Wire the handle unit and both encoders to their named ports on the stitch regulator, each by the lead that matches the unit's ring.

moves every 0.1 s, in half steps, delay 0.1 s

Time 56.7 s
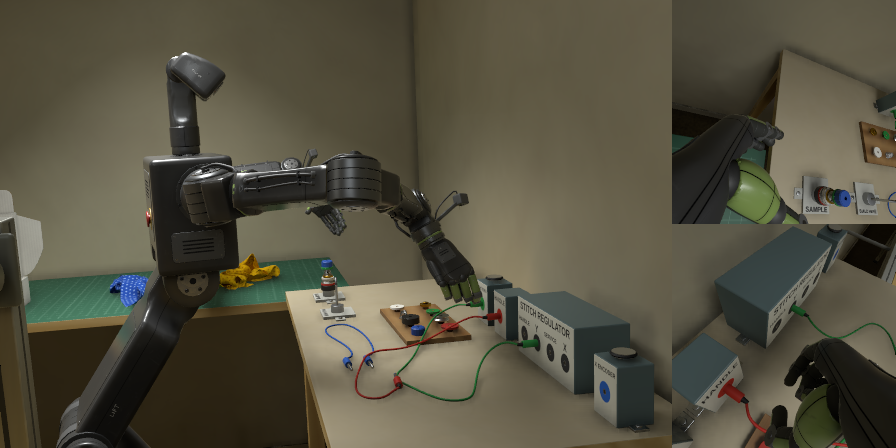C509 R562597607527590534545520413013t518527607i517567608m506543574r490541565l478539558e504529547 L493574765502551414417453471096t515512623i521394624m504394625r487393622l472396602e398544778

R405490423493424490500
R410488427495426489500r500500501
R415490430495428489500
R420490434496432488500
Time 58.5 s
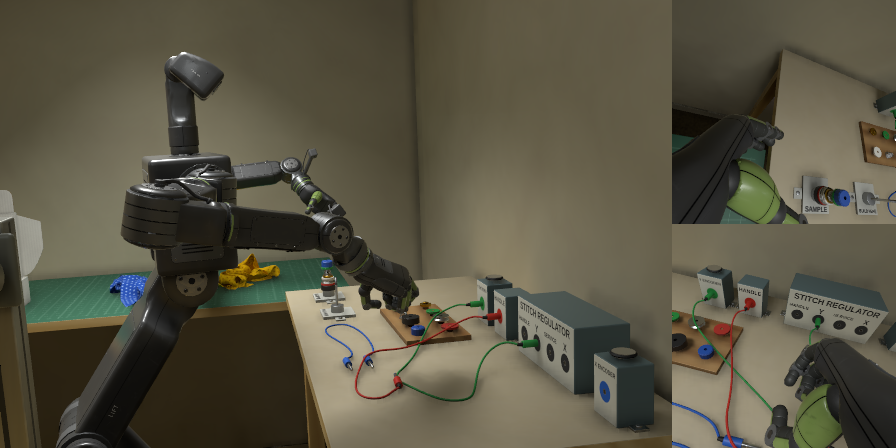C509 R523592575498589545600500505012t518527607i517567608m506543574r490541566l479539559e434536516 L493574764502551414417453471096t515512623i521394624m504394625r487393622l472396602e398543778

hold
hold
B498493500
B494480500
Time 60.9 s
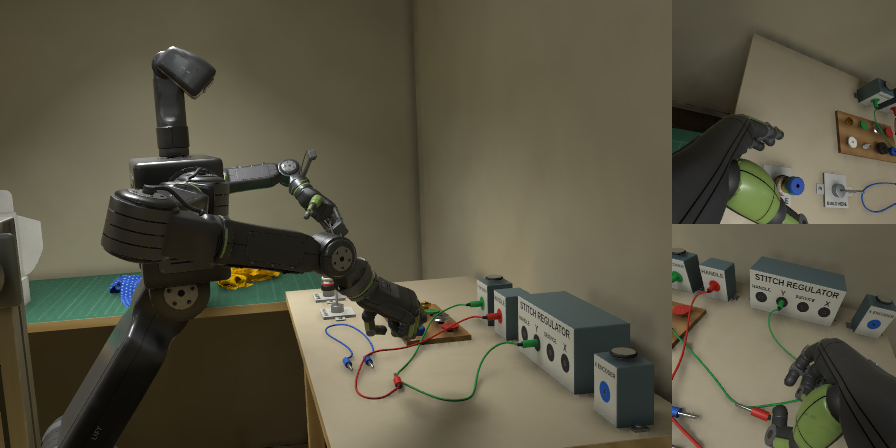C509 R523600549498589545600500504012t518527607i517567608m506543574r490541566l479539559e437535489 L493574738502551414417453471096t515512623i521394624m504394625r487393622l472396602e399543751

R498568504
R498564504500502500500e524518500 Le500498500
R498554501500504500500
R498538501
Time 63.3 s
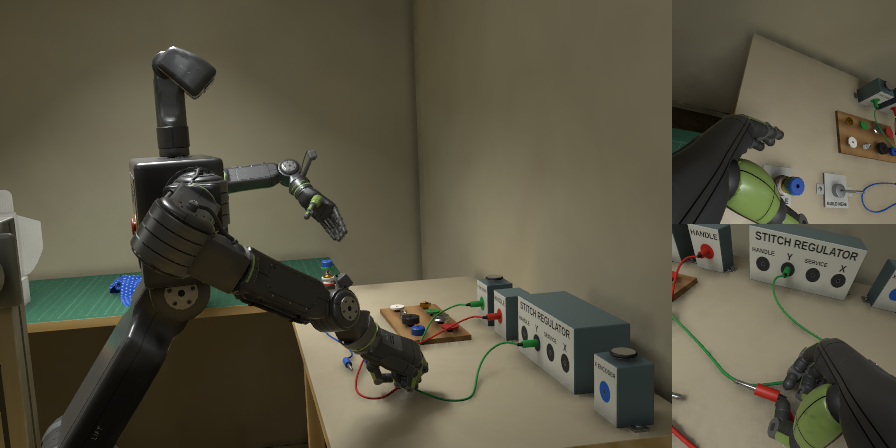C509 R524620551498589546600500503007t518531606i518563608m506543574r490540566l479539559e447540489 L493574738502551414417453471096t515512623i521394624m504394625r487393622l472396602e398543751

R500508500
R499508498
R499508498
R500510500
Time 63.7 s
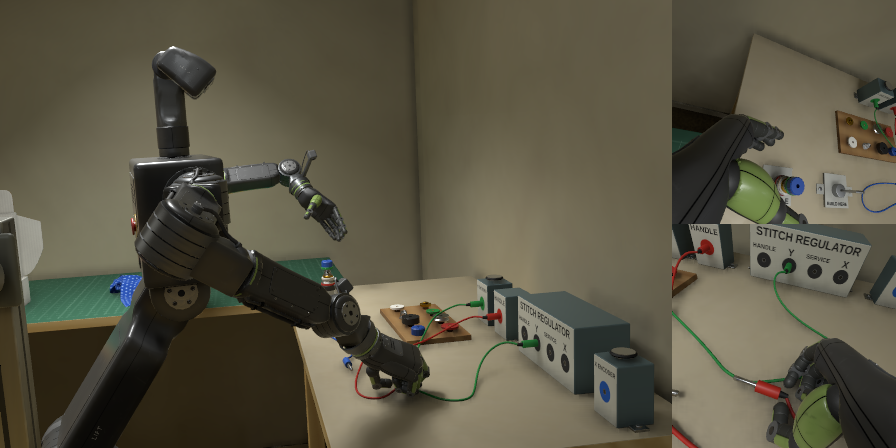C509 R524622551498589545600500503008t518530607i518564608m506543574r490541566l479539560e448541489 L493574738502551414417453471096t515512623i521394624m504394625r487393622l472396602e398543751

R500510500
R500510500
R499498498
hold
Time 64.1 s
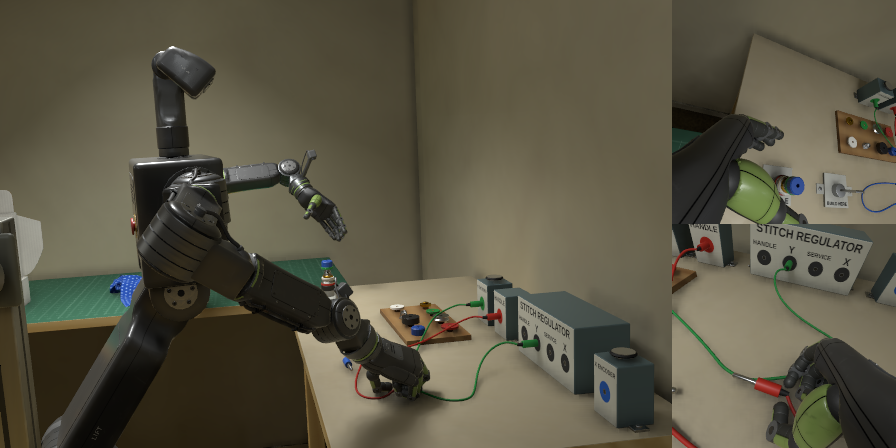C509 R524623551499589546600500503008t518531606i518564607m506543574r490541566l479539560e448541489 L493574738502551414417453471096t515512623i521394624m504394625r487393622l472396602e398543751

hold
hold
hold
hold
R502502513
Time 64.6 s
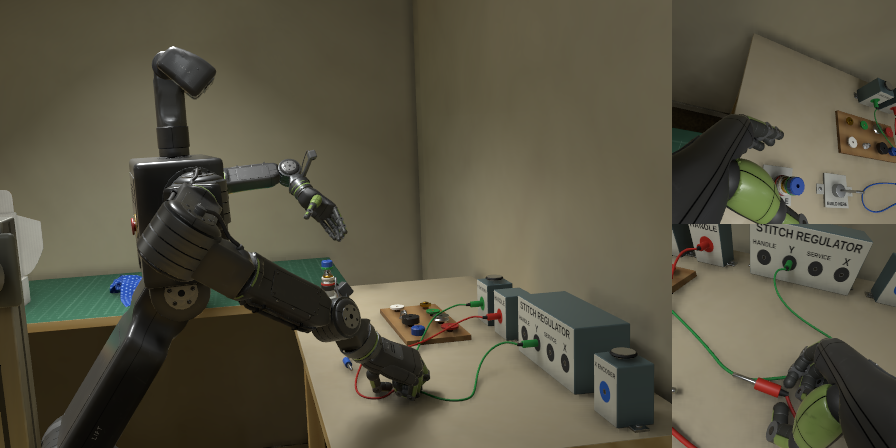C509 R524623551499589546600500503008t518530607i518564608m506543574r490541566l479539560e448541489 L493574738502551414417453471096t515512623i521394624m504394625r487393622l472396602e398543751

R505502524
R503502518
hold
hold
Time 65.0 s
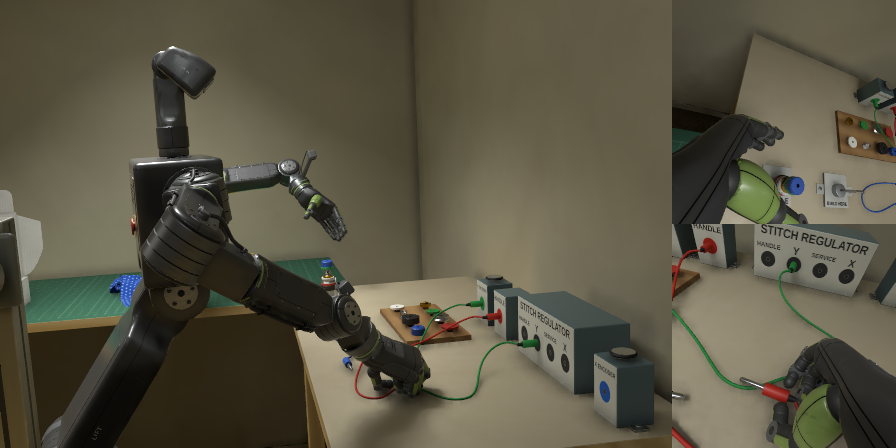C509 R524623554499589545600500503008t518530606i518564608m506543574r490541566l479539560e450543489 L493574738502551414417453471096t515512623i521394624m504394625r487393622l472396602e398543751

Rt499505500i500496501
Rt500505500
Ri501495500
Ri501494499
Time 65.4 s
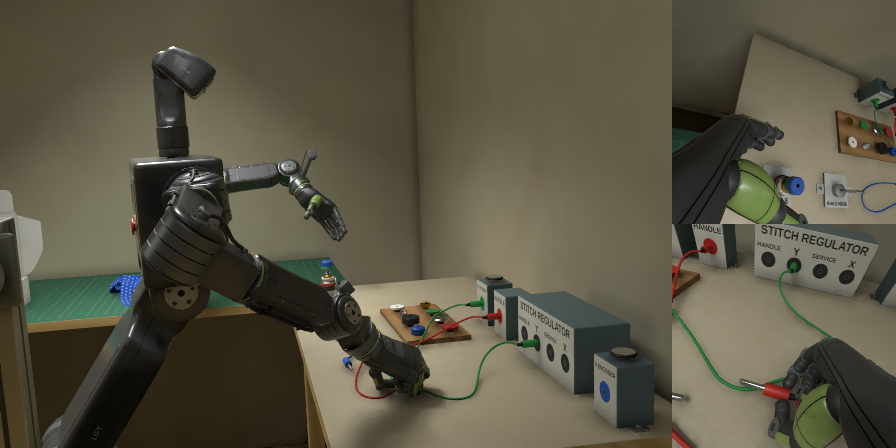C509 R525623554499589545600500503003t518535606i518561608m506543574r490541566l479539560e450543489 L493574738502551414417453471096t515512623i521394624m504394625r487393622l472396602e398543751

Rt500502498i501494497
Rt501514491i503484490m500500498r500500497l500500498
Rt503524483i505476482m500500497
Rt504526482i506475481m500500497r500500497l501500497
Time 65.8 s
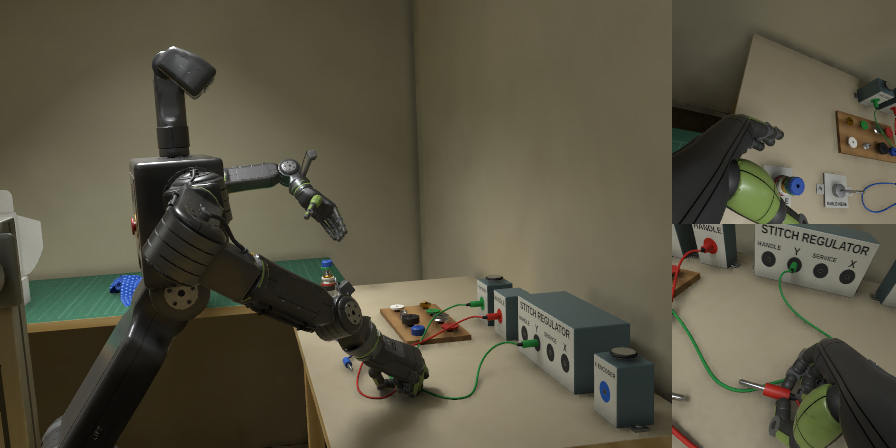C509 R525623554499589545600500503000t518536605i519558607m507543572r490541564l479539558e450543489 L493574738502551414417453471096t515512623i521394624m504394625r487393622l472396602e398543751

Rm500500497r500500497
Rm500500497l501501497
Rt504525482i506475482m500500497r500500497
Rt504525481i506474481m500500497r499500497l500500498
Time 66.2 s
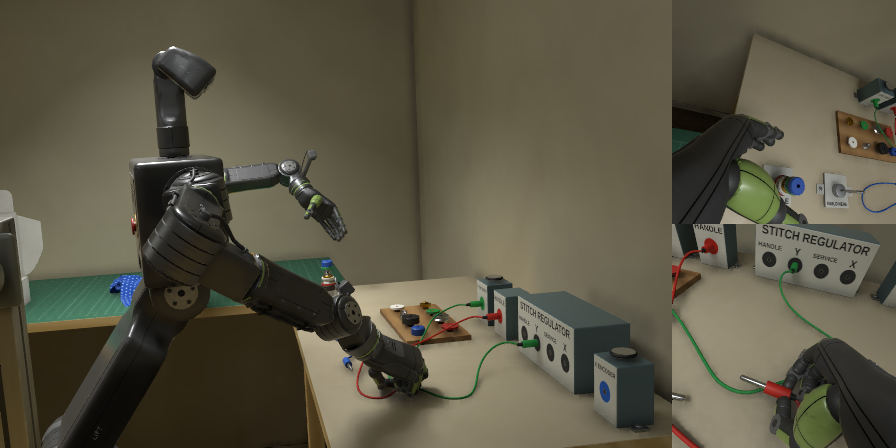C509 R525623554499589546600500503000t518537605i518559607m507543568r491540561l479540555e450543489 L493574738502551414417453471096t515512623i521394624m504394625r487393622l472396602e398543751

Rm500500497l500500498
Rt504526481m500500497r500501497l500500498
R499500498
R499498498m500501498r500501498l500501498
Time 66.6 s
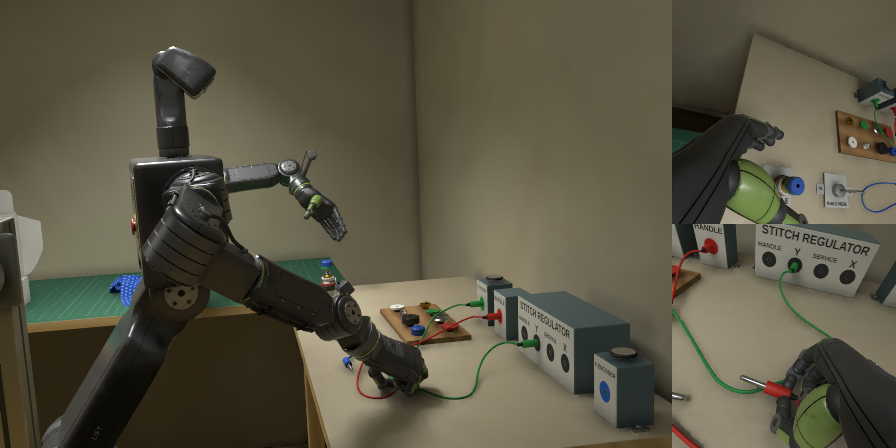C509 R524623554499589546600500503000t518537605i519559607m507543565r490541558l479540553e450543489 L493574738502551414417453471096t515512623i521394624m504394625r487393622l472396602e398543751

R500490500
R500480500t504524482i506474482m500501498r499501499
R505464504500504500500t503521485i505477485m500501498r500501499l500501499
R509450509498510501500t503517489i504481489m500501498r500501498l500501498
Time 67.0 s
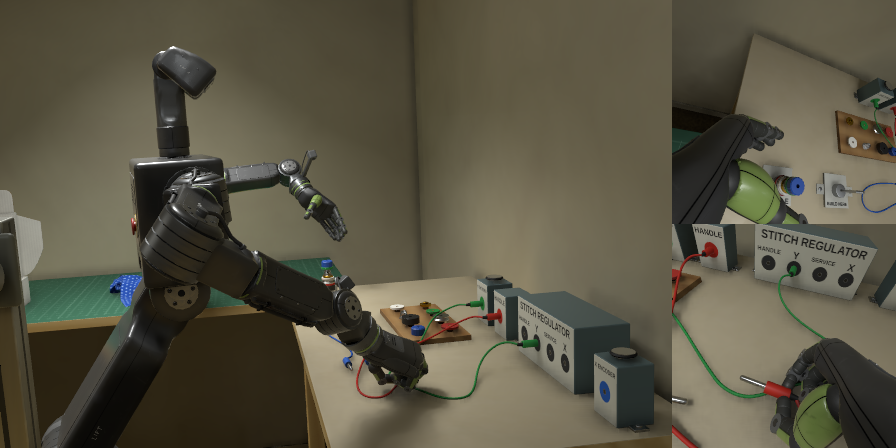C509 R525619554499589545600500502000t518537606i518559607m507545562r490542556l478541551e448542489 L493574738502551414417453471096t515512623i521394624m504394625r487393622l472396602e398543751

R519442516498522504500t502513493i503484492m500501498r500501498
R530440525499534508500t502512493i503486492m500500499r499501499
R543450533498548511500t502516490i504483490m500500501l500500501
R554462540498560511500t502519488i504481488r500501501
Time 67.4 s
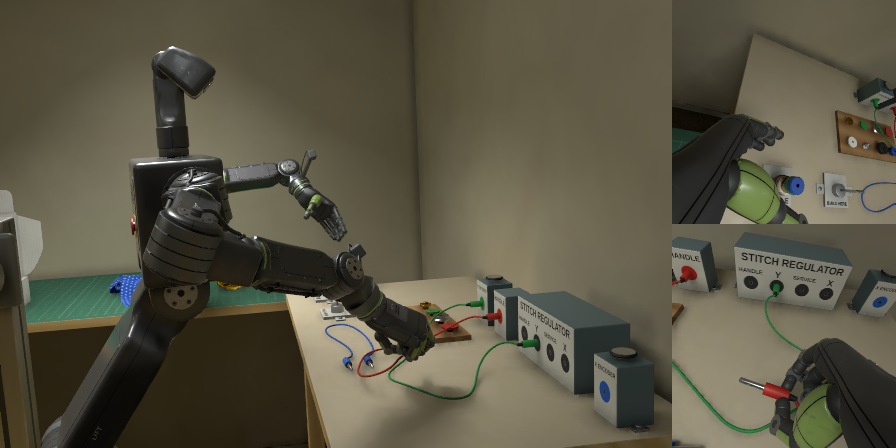C509 R531607559505590543597506477001t518536606i518558608m507545561r490543555l478542550e454543490 L493574738502551414417453471096t515512623i521394624m504394625r487393622l472396602e398543751

R565476547498570511500t503522485i505479485
R570488553502576513500t503524483i505477483e672458571
R572498556505580514500t504526481i506475481e666470597
R574506558508584514500t504527479i506474479e649478615
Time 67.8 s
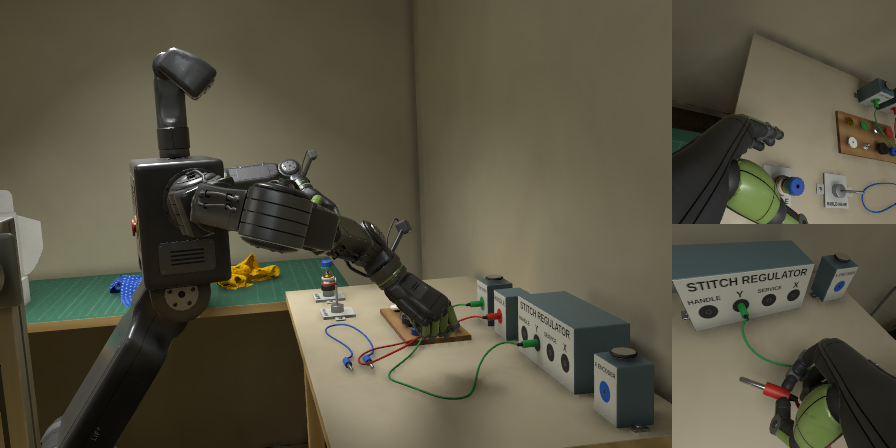C509 R547604570519591537569515429001t517536606i519558608m507546562r490543556l478542551e489535504 L493574738502551414417453471096t515512623i521394624m504394625r487393622l472396602e399544751

R572508556509580513500
R569510551510574510500
R559518541507558507500
R551524530505540504500
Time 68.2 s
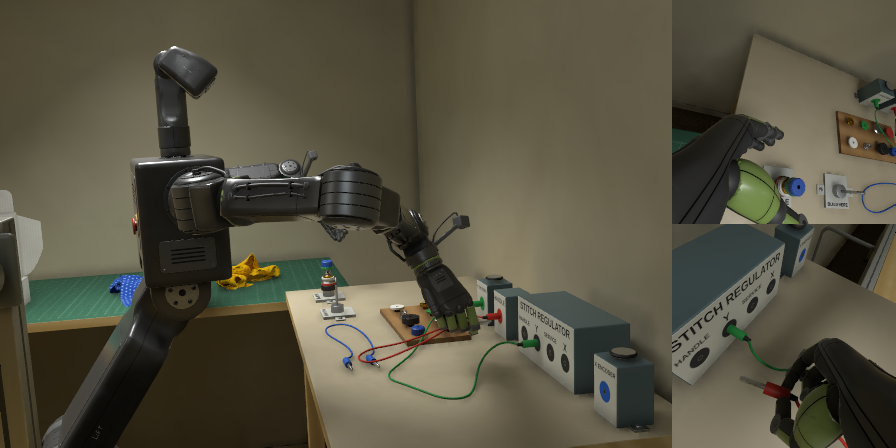C509 R561607581529591530525523406000t517537606i519558608m507546562r490544556l478542551e507534523 L493574738502551414417453471096t515512623i521394624m504394625r487393622l472396602e398543751

R541530515503522500500
R531530505502510499500
R520522500t504525481i506475481
R512514499t504522485i505478485m500500499r500500499l500500499
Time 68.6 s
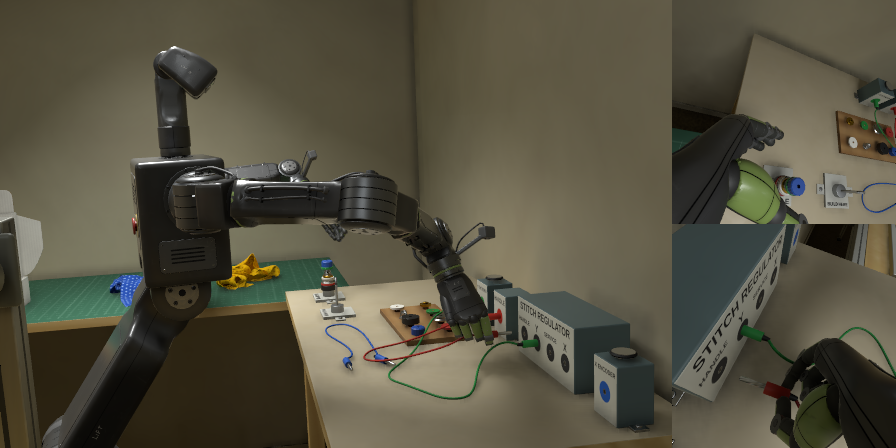C509 R570614584533591527510525404000t517537606i519558608m507546562r490544556l478542551e514538536 L493574738502551414417453471096t515512623i521394624m504394625r487393622l472396602e398543751

Rt503518488i504481488m500501498r499501498l500501498
R500500497t502515491i503484491l500501499
Rt502514492i503485492m500499500r499500500l501500500
Rm500499501r500500501l501499501
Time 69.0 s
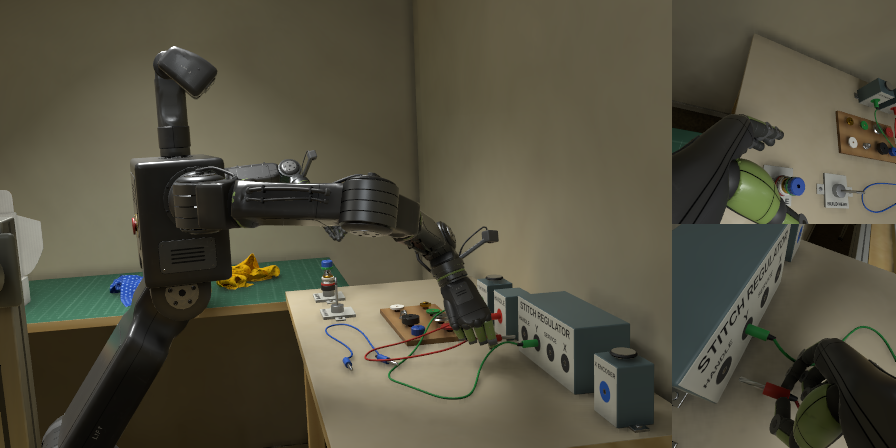C509 R571615584533591527510525404001t517536606i519558608m507546560r489544554l477543549e514539537 L493574738502551414417453471096t515512623i521394624m504394625r487393622l472396602e398543751

hold
hold
hold
R496498498
hold
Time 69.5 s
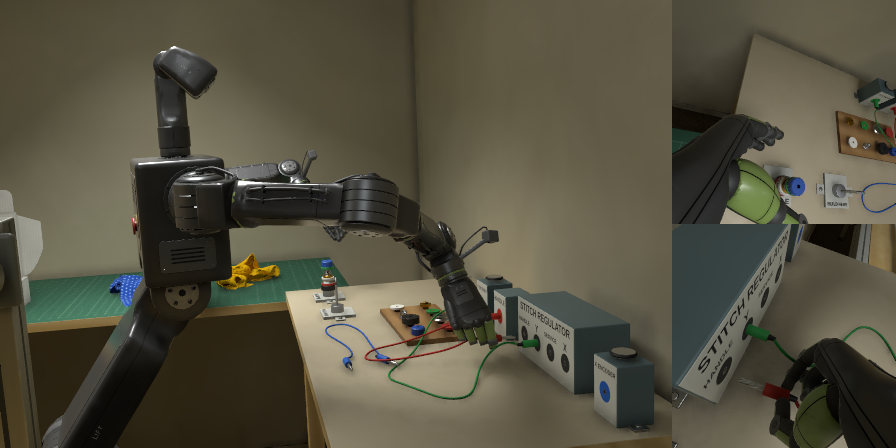C509 R571615584533591527510525404001t517535606i519558608m507545561r490544555l478542550e514539536 L493574738502551414417453471096t515512623i521394624m504394625r487393622l472396602e398543751

hold
hold
R502498499
R506496498502502499500
R509496499
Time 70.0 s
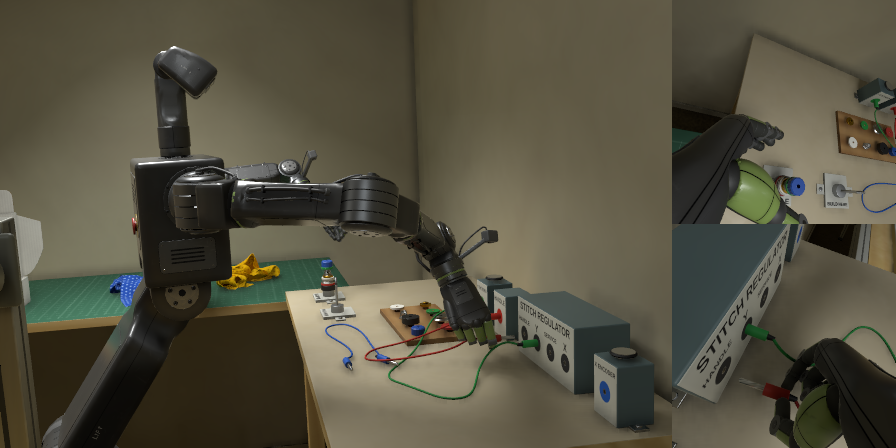C509 R571615584533590527510525404001t517535606i519558608m507545561r490544555l478542550e514539537 L493574738502551414417453471096t515512623i521394624m504394625r487393622l472396602e398543751

R509496499500502497500
R509496499500502497500
R508494497500504497500
R508496497
